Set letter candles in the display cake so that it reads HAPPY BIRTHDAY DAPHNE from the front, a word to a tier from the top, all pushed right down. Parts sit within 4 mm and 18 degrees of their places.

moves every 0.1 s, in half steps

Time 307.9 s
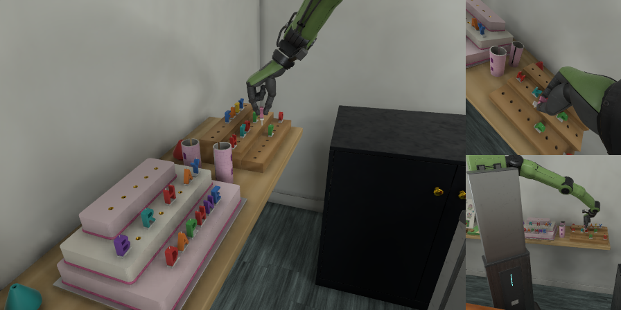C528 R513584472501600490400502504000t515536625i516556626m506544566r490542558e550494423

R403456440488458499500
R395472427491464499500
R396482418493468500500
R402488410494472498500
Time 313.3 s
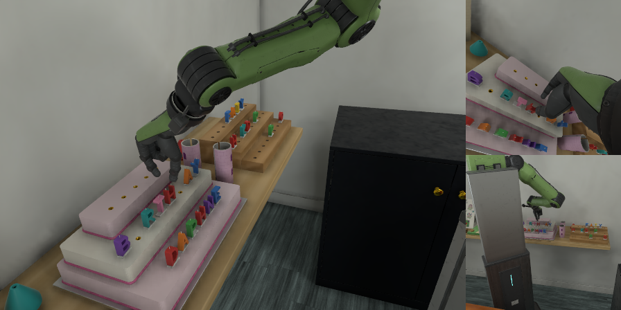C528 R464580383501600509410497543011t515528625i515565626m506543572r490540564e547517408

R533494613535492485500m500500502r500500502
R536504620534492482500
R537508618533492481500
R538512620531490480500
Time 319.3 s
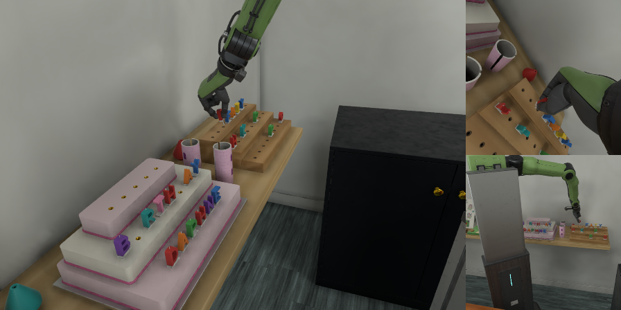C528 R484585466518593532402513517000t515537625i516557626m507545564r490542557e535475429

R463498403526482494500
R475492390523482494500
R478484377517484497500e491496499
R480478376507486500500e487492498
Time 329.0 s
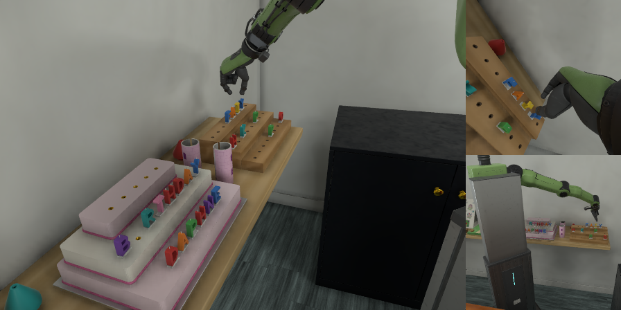C528 R497581503507595532401502517011t515528625i515565625m507543574r490540566e532505422

R499516502e497524500
hold
hold
hold
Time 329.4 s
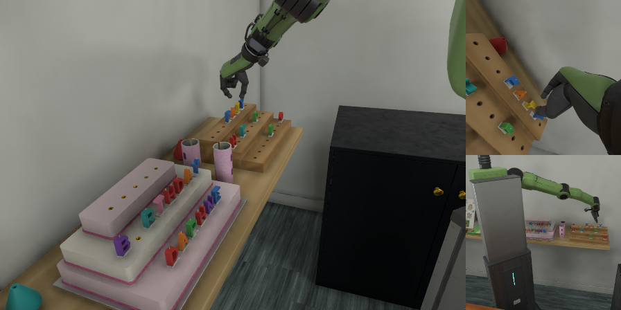C528 R497583503507595531401502517011t515528625i515565625m507543574r490540566e532508423

hold
R500508500500506500500
R499514502500512497500
R499512502501518496500
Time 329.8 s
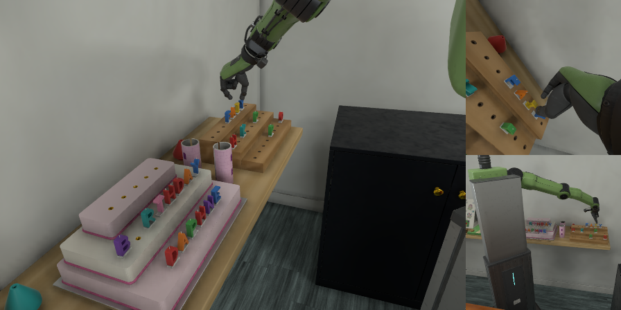C528 R497585503509595531402503521011t515528625i515565625m507543574r490540566e532507423

R496506502499522494500
R497504500499522494500
R500508497501520496500
R502520497504512501500
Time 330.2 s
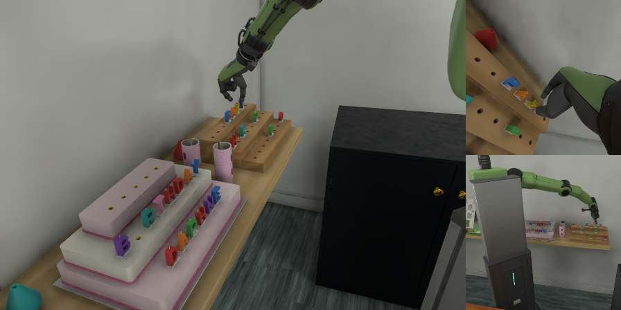C528 R497586504517594529406506535011t515528625i515565625m507543574r490540566e532502425

R502528497509502504500
R502532497510498507500
R501528498508498506500
R501518498
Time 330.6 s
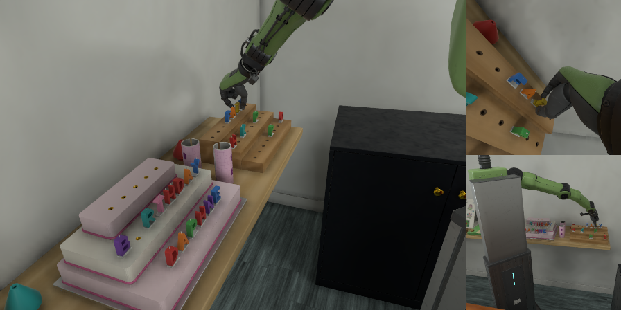C528 R497593503514593534407500538011t515528625i515565625m507543574r490540566e534508423

hold
hold
hold
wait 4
Rt500507499i500496500
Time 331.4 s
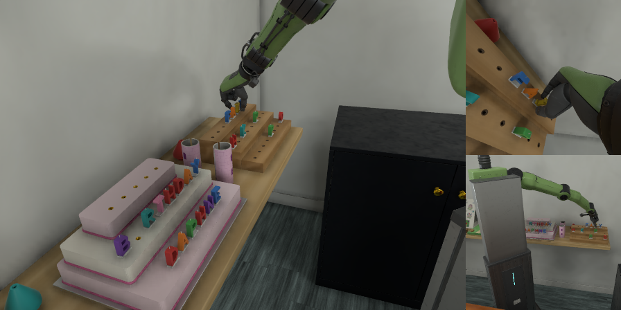C528 R497594503514593535407500537011t515529625i515565625m507543574r490540566e534508423

hold
Ri500496500
Rt500504500i500496500
Ri500496500
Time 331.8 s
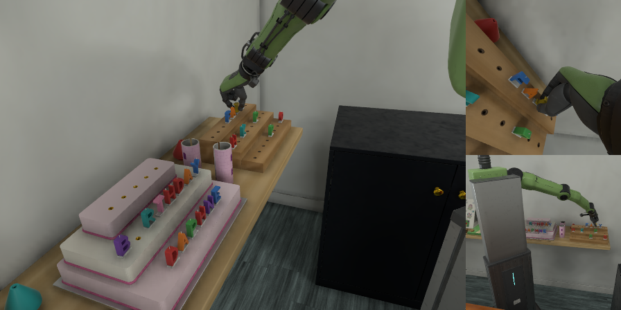C528 R497594503514593535407500537001t515536624i516560625m507543574r490540566e534508423

Rt500503500i500496500
Rt500499500i500496500
Rt500504499i500497499
Rt501508497i501494497m500500497r500500497
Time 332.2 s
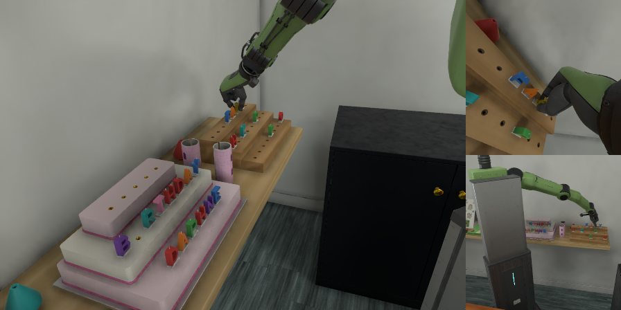C528 R497594503514593535407500537000t515535625i516558626m507543574r490540566e534508423

Ri501495498
R500494500498500499500t501508498i501494498m500500497r500500497
R499480502495502497500m500500497r500500497
R498468503492498497500i501493498m500500497
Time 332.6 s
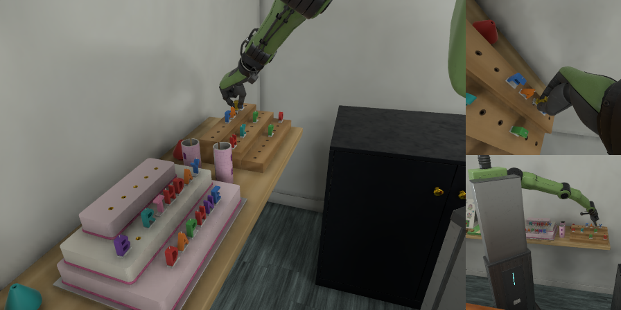C528 R497592503515593534407501538000t515537624i516558625m507544570r490540562e534506423

R498462503491488496500m500500497r500500497
R501458506491478499500
R503452502494468505500m500500497r500501498
R481464492500456503500
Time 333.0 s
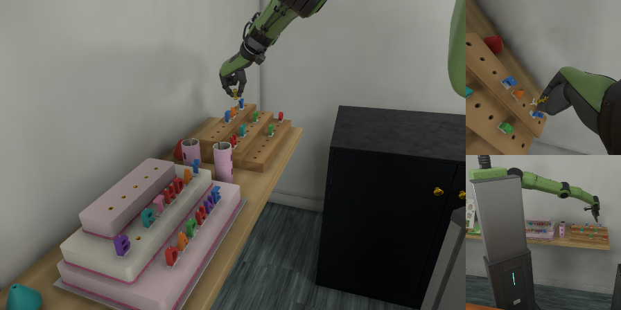C528 R497582504508595531402503519000t515537624i516558625m507544566r490541558e532506423

R438488476516444491500
R406510466529442483500m500501499r500501499
R397528455533450481500
R406536446533458481500
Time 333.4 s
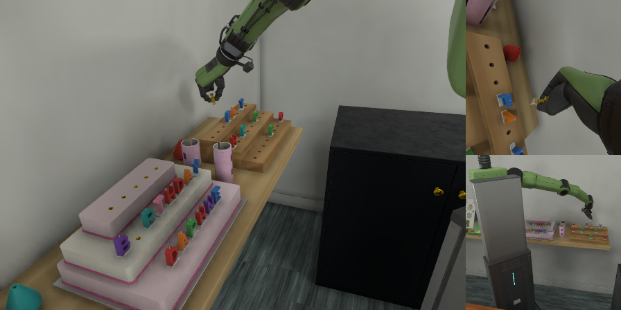C528 R477585496503586552403515480000t515537624i516558625m507545565r490542557e527502424

R415536440533464484500
R422530438534470487500
R424524430534472490500
R427518420536476491500
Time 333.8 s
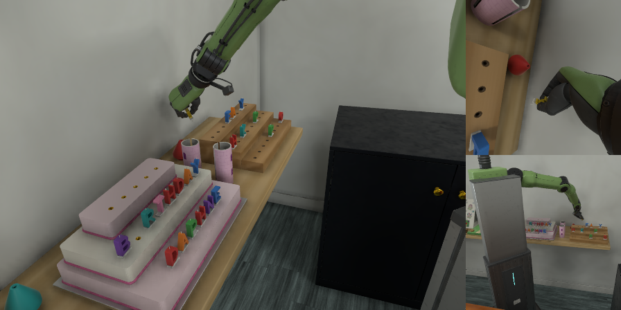C528 R460590482496569572412531465000t515537624i516558625m507545565r490542557e522498424

R431512407535482495500
R435502394530492502500
R443496382522504510500
R458492375509520519500
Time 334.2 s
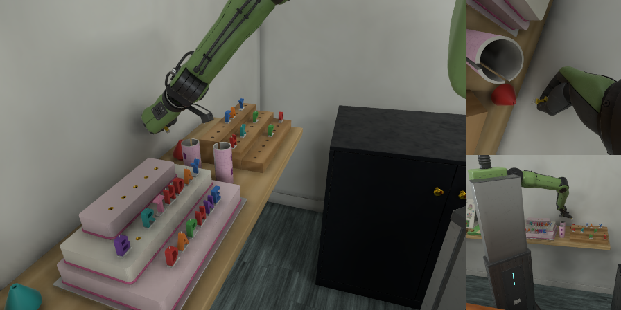C528 R447590459492553584411534470000t515537624i516558625m507545565r490542557e520499423

R479490370497538525500
R502480372492548526500
R523468377489548526500
R538458380486546527500
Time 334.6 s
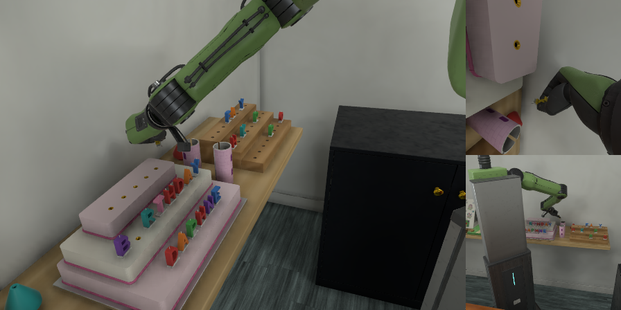C528 R449585431509560580401515501000t515537624i516558625m507545565r490542557e523509420

R548456387484544526500
R554452391480544528500
R560452393477542530500
R561454396474538530500
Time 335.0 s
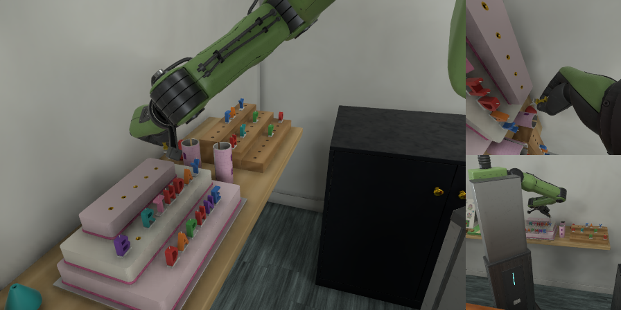C528 R462575406517575564405496530000t515537624i516558625m507545565r490542557e525515418

R560460400471536528500
R552468415470532525500
R540476435475526519500
R528486461484516513500
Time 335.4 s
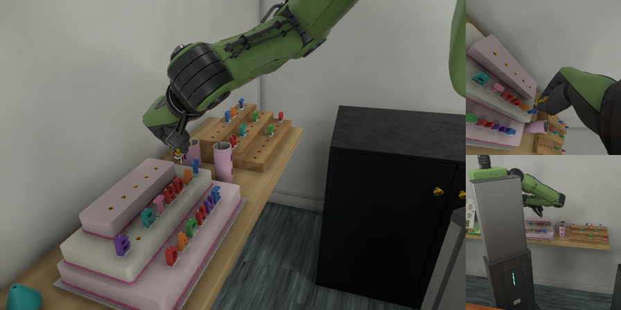C528 R471569389515588546414488550000t515537624i516558625m507545565r490542557e529523415

R511496484
R502500497498502499500
R500502500
hold
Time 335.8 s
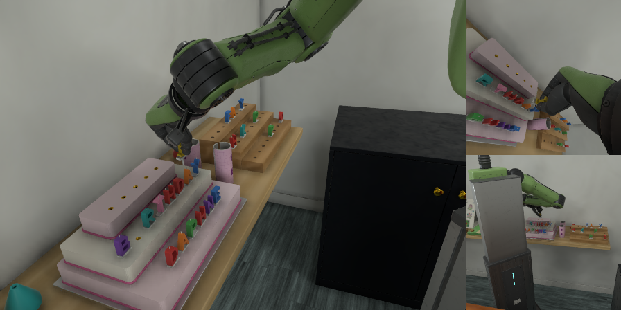C528 R473569387514589543416488553000t515537624i516558625m507545565r490542557e530524414

hold
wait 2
R499502502
hold
hold
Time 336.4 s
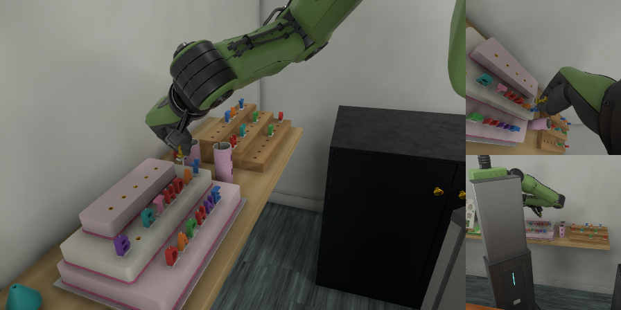C528 R472569387514589543416488553000t515537624i516558625m507545565r490542557e530524414

hold
B500500504
B500500518
B500500536
R498498496 B500500551
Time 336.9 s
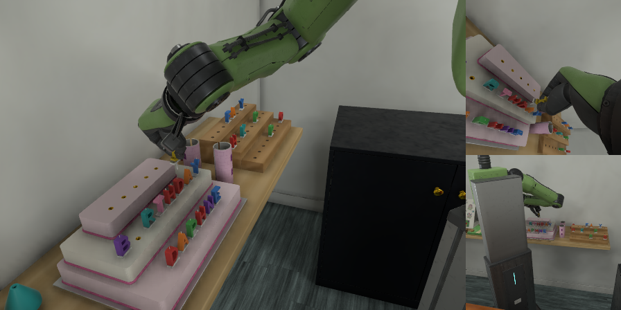C528 R469569382512589543413488548000t515537624i516558625m507545565r490542557e525524412

B500500560
B500500561
B500500555
B500500543
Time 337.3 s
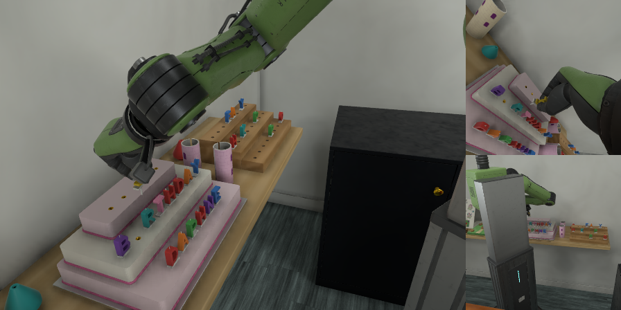C528 R458569364505589545407488534000t515537624i516558625m507545565r490542557e507525401

B500500526
R502500501
hold
R500500503
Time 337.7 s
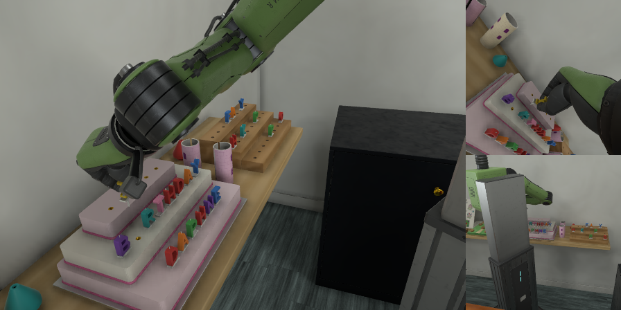C528 R455569356502589545405488527000t515537624i516558625m507545565r490542557e503525398

hold
hold
hold
R500514500498506499500
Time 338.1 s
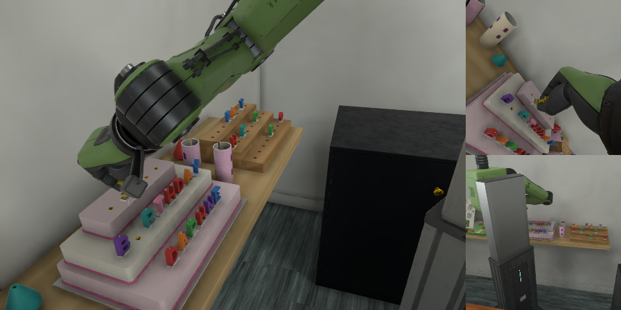C528 R455569357502589545405488528000t515537624i516558625m507545565r490542557e503524398

R499528502495512497500
R498542503493514495500
R496550502492512494500
R498552503491506496500
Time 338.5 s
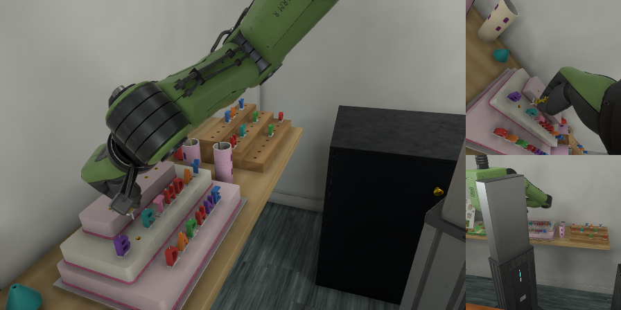C528 R455576357508591541407492536000t515537624i516558625m507545565r490542557e507531395

R500548503492502497500
R500536503494500498500
R499526502497498498500
R500524500497498498500
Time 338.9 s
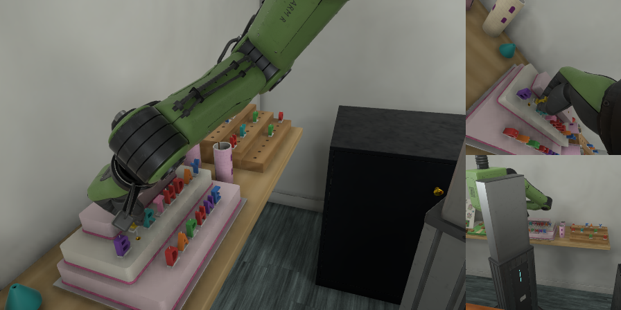C528 R455586358512592536407497537000t515537624i516558625m507545565r490542557e510533395

R500522500497500498500
R499522502497500498500
R497520500497500498500
R500512500
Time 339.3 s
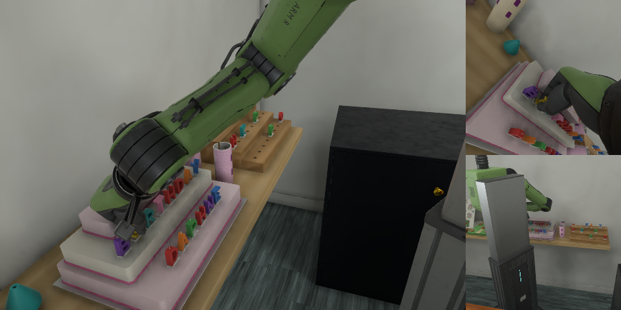C528 R455591358513593534407500537000t515537624i516558625m507545565r490542557e512534394

hold
R500502500
hold
Rt501505499i501495499
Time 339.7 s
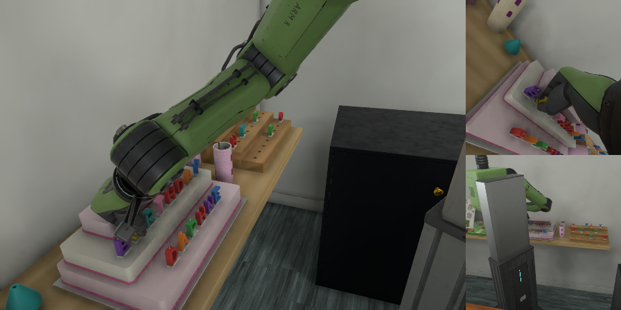C528 R455592358513593534407500537000t515537624i516558625m507545565r490542557e512535394

R500500500t500502500i500498500
Rt500499500i500501500
R500498500t500498500i500502500
Rt500497499i499503499
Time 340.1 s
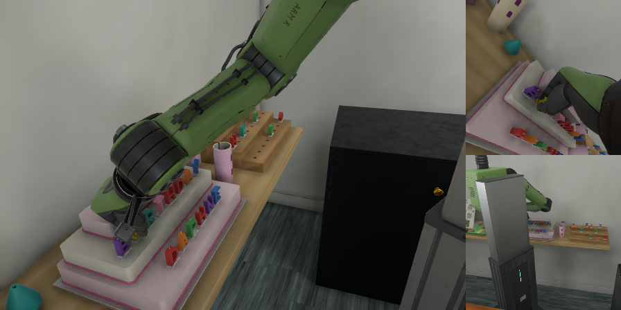C528 R455592358513593534407500537001t514536625i516559626m507545565r490542557e512535394

R500498500t500496500i499504500
R500492500502500501500t500494500i499505500m500500502r500499504
R501472498505500503500m500499507r500499505
R501452498507500505500r500498506
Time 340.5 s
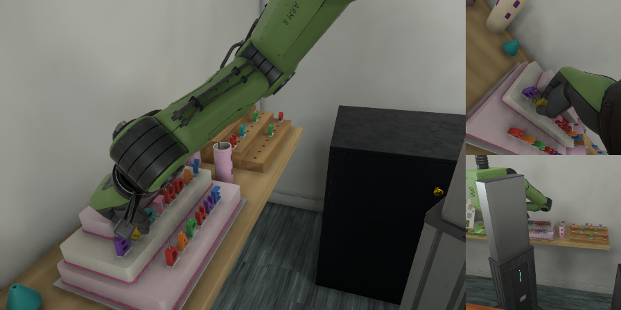C528 R455589358512593535407498537010t514530624i515564625m507544567r490541561e511534394

R501440498510502507500t501499500m499501504r500499505
R501440498510504507500m499500502
R500462500m500500502
R500488500m500499503
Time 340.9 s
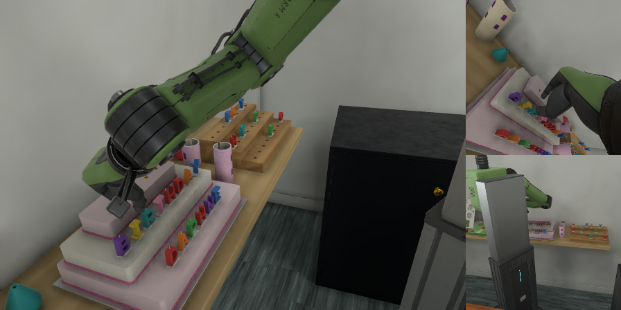C528 R455578358509591540408492539011t515529624i515565625m506544572r490540565e507530395

Rm500500502
hold
B500500499
B500500491
B500500475
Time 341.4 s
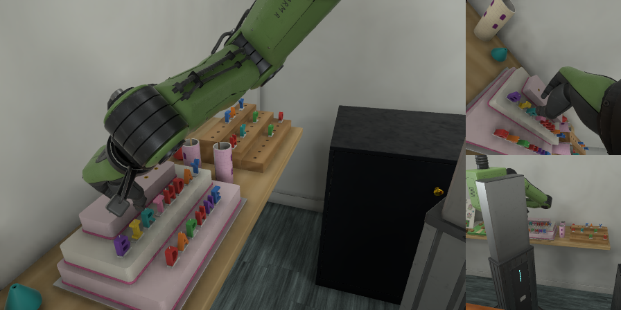C528 R455577358509591540408492539010t515529624i515565625m506544574r490540566e508531396

R502500501 B500500458
R502500504 B500500445
R502500504500502500500 B500500437
B500500435
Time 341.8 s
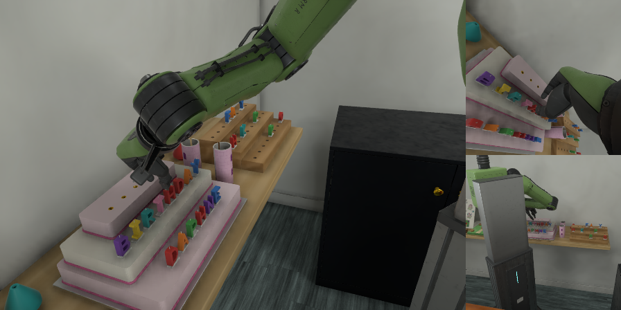C528 R464578377516591538416492554010t515529624i515565625m506544574r490540566e522530405

R501498498500500500500 B500500438
B500500447
B500500460
B500500476
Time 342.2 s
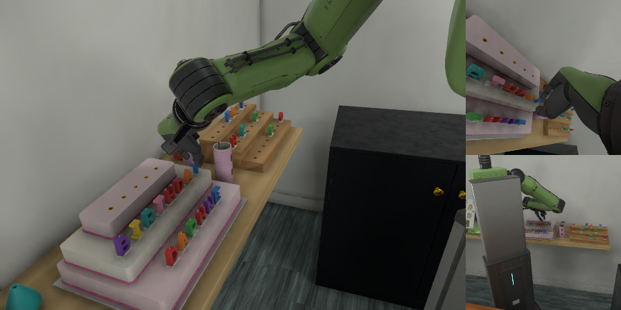C528 R477577394522591535426492567010t515529624i515565625m506544574r490540566e538530412

R498500499
R497500498
hold
hold
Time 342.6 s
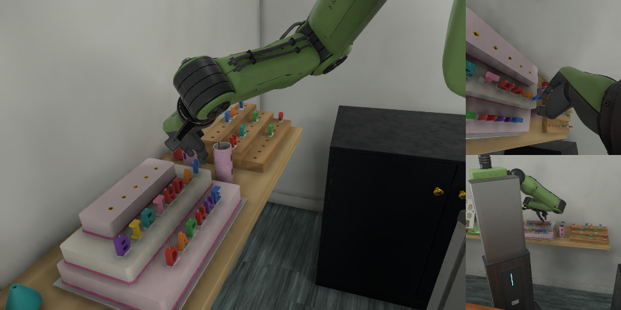C528 R478577395523591535427492568010t515529624i515565625m506544574r490540566e539531413

hold
R493504524508494496500
R485508553516488491500
R477512582525484486500
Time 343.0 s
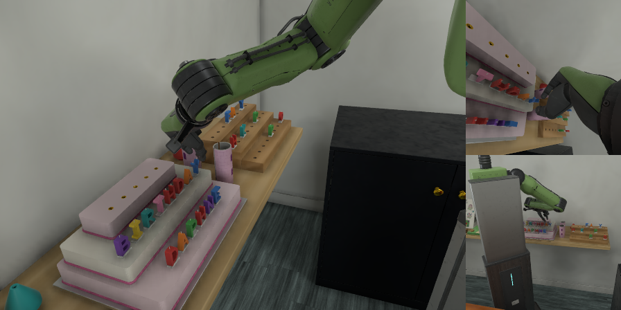C528 R476578401524588541424491564011t515529624i515565625m506544574r490540566e538527415

R473514605528478481500
R470514620529476479500
R469514625528476481500
R472516627523478482500
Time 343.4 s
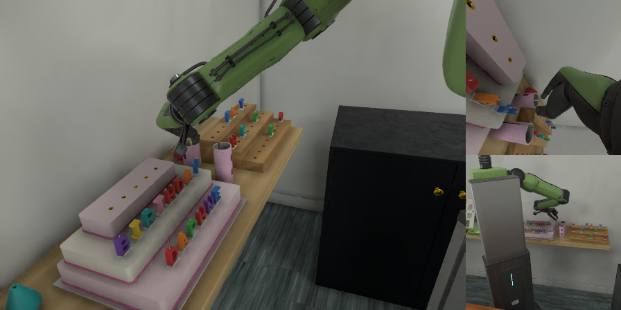C528 R469581427527573563413491548011t515529624i515565625m506544574r490540566e533514422

R474518628518480485500
R478528629510482490500
R485540626499484494500
R497548627487484501500
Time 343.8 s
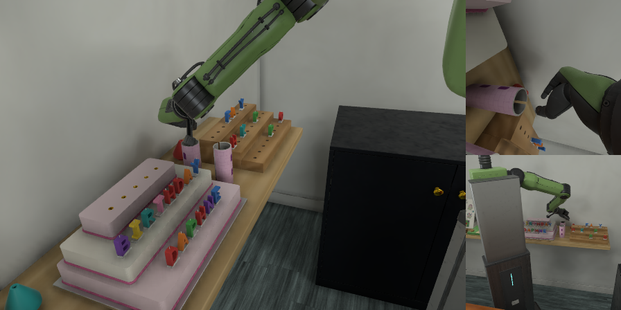C528 R464587455525565572407496536011t515529624i515565625m506544574r490540566e531508424

R504546623479482505500
R516530614474480506500
R523512599469476505500
R531490588466476500500
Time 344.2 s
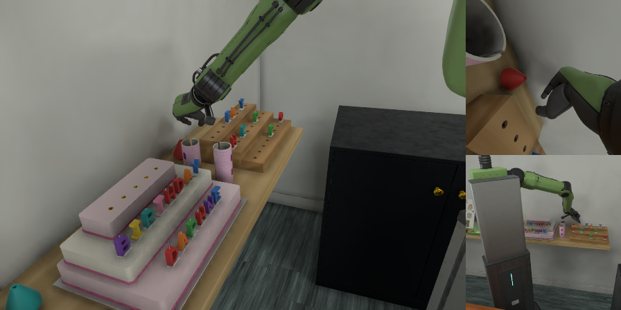C528 R467595480512578561402499521011t515529624i515565625m506544574r490540566e531503426

R540474575464480499500
R548462560462488498500
R557456547461494500500
R569458534460502501500
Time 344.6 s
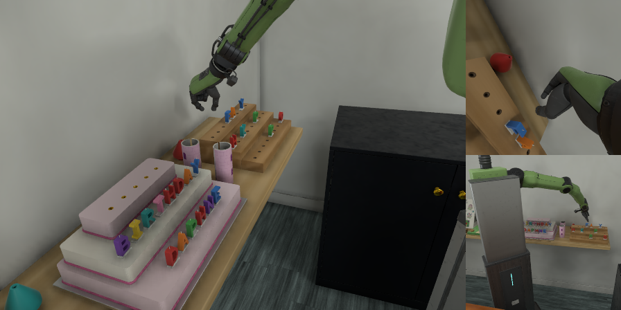C528 R475589492508590542401504511011t515529624i515565625m506544574r490540566e530498427

R580466522461510504500
R575482508465514508500
R562500499474516509500
R537506496487510505500
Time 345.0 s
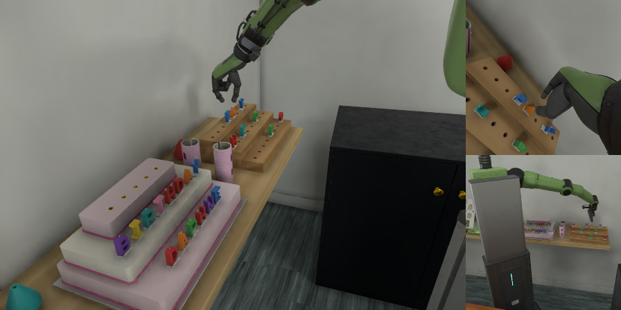C528 R492584495506599514402503519011t515529624i515565625m506544574r490540566e534501427

hold
hold
hold
hold
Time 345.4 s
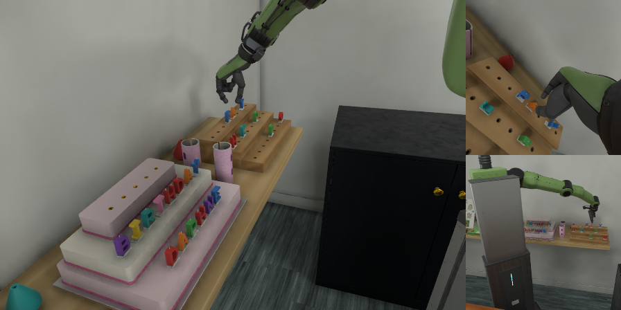C528 R494584495505599512402503520011t515529624i515565625m506544574r490540566e535502427

R501510498500506500500
R501520498503512500500
R500530500504516501500
R498534499506520502500
